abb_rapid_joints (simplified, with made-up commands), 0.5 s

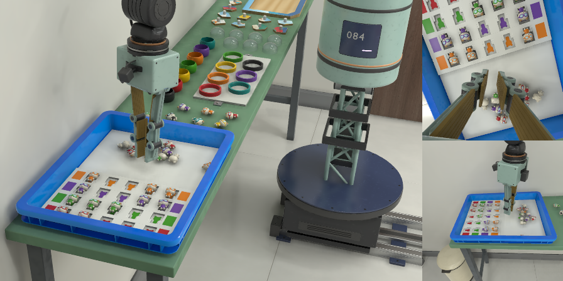R joints 24 66 60 3 49 0, 997 -412 75, 10 0 -100, -43 -90 -4, 21. Torso joints 201. Camera 2162 66 847, -83 -23 -51, -28 96 3
MoveAbsJ [23.7,66.3,59.5,2.7,49.1,0.2], v10, fine, tool0;
g_MoveTo 21.2;
Set_torso [201.4];

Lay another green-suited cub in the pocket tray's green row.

MoveAbsJ [23.9,66.1,62.0,0.2,52.1,7.3], v100, fine, tool0;
